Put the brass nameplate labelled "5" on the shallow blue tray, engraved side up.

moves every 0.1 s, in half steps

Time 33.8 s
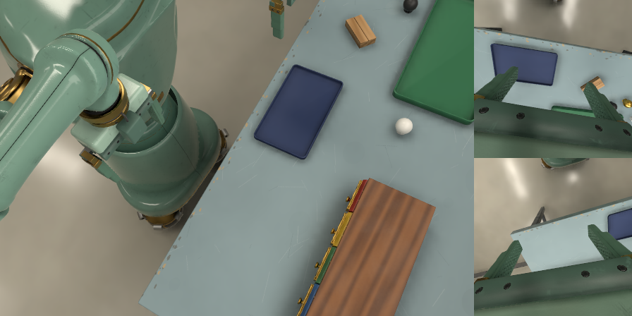C565 R448646322499600500554501584110e397619279 L517659398501600500554500584110e518615470

hold
B498500506
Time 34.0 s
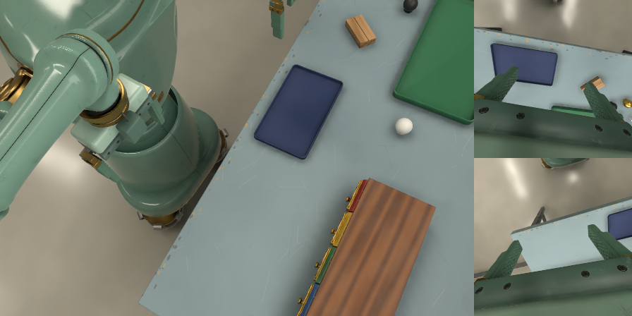C565 R448646322499600500554501584110e397619279 L517659398501600500554500584110e518615470

B491501521
R498498504 L498498504 B484501538
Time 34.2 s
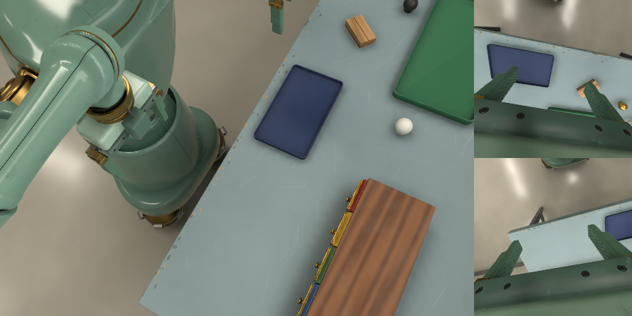C565 R451647325499600500550500586110e399619280 L516659404500600500551500586110e516615474

B478501552
B476501556
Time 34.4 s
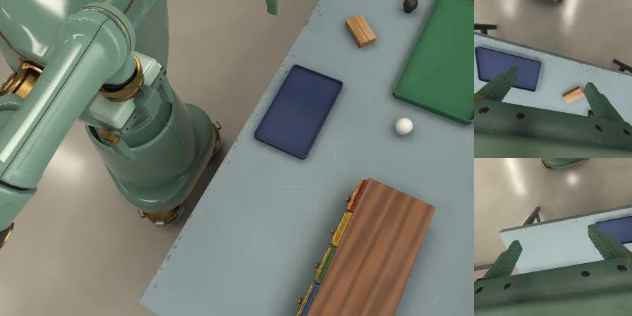C565 R453646331500600500545501589110e406619284 L513658414501600500545500589110e508615485

B478501551
B484501539
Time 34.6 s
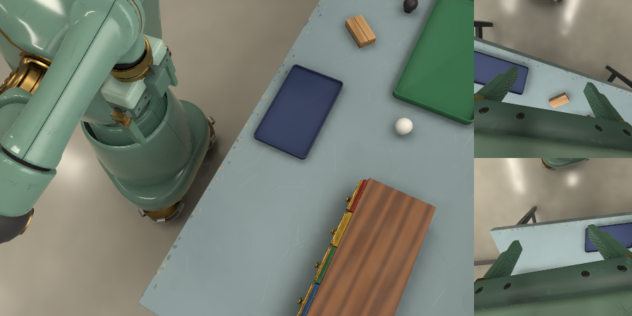C565 R455646340500600499537501593110e412619288 L509658428501600500537500593110e498615497

B492501519
hold
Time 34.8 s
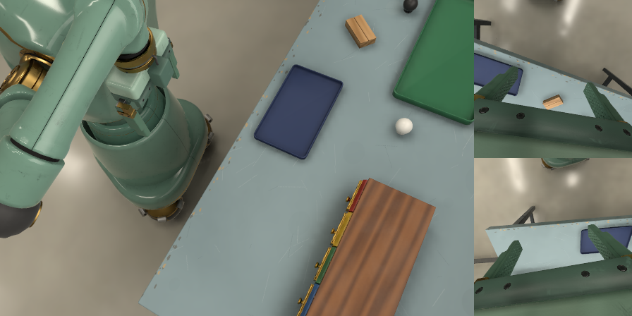C565 R456646343500600499535501594110e415619290 L507658431501600499535500594110e494615502

hold
hold
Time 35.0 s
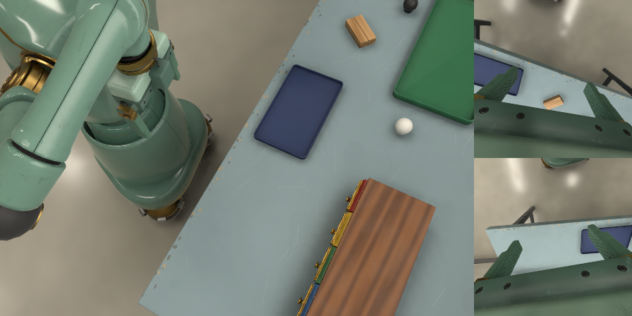C565 R456646342499600500535501594110e415619290 L508659430501600500535500594110e494615502

hold
hold
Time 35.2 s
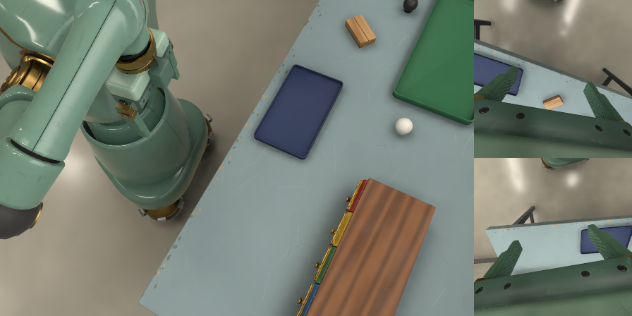C565 R456646342500600499535501594110e415619290 L507658431501600500535500594110e494615502

hold
hold
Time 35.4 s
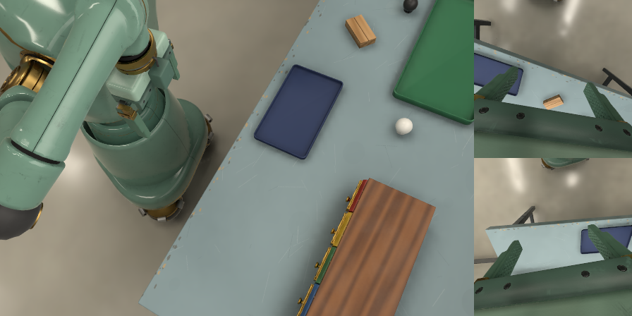C565 R456646342500600500535501594110e415619290 L508659431501600500535500593110e494615502

R511502496499502497500
R543512481501504489500
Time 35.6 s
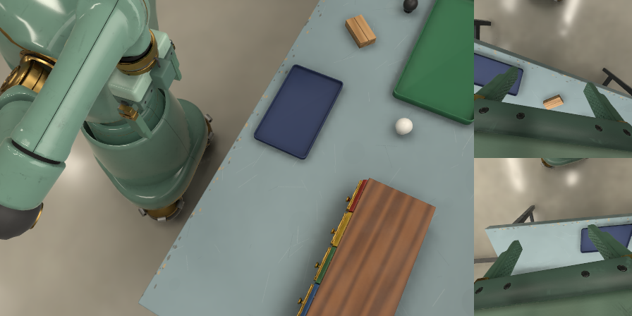C565 R458647341501600499536500593110e415620290 L507658431501600500535500593110e494615502

R588526456500508478500e501520489
R627542426498512468500e500526487
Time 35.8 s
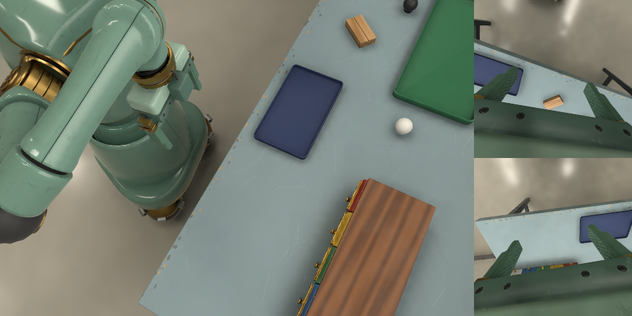C565 R469650336510600499539497592110e416621289 L508659431501600500536500593110e494615502

R649554394491514463500e501534485
R651564366484516459500e498542481
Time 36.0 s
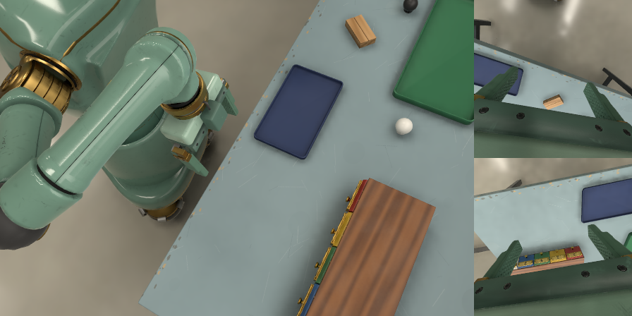C565 R485656324523597496543494590110e416625287 L507659431501600500536500593110e494615502

R634566352477514460500e497540483
R605562355473512465500e493538483
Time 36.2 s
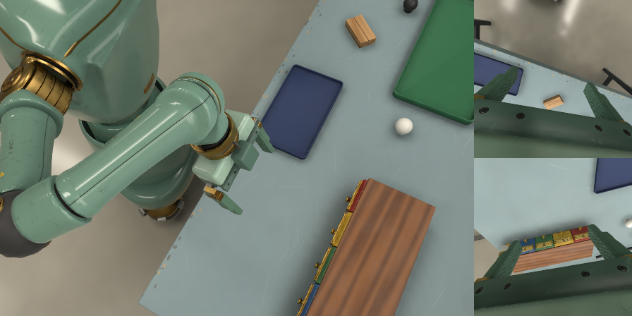C565 R499663309535593487546495589110e416629286 L508659431501600500535500593110e494615502

R574552378473508474500e494528488
R545534417480504481500
